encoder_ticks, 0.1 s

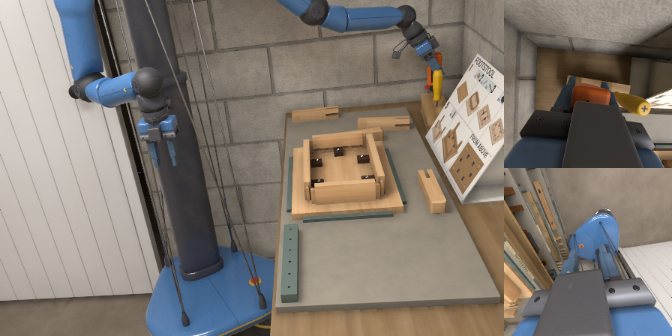R joints -20 -18 124 0 -106 50, 305 -133 167, 0 0 -100, -50 -87 0, 40. L joints 78 39 44 14 -56 -28, 265 860 166, 29 40 -87, 81 -58 0, 46. Torso joints 831. Base. Camera 1602 -407 753, -83 33 -44, 43 89 -13
1821,1843,3457,2047,847,2615,40,2932,2490,2551,2205,1411,1724,46,831,0,0,2048

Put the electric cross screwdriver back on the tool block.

1822,1843,3457,2047,847,2614,40,2934,2487,2555,2211,1410,1722,64,831,0,0,2048
